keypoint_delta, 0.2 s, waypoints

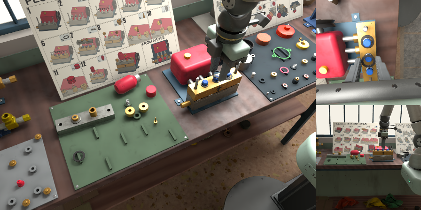R 173 508 491, 0 100 -1, 45 0 -89, 30. Camera 621, 1 80 60, 100 -1 0

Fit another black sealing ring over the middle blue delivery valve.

R500502499501500496497500504
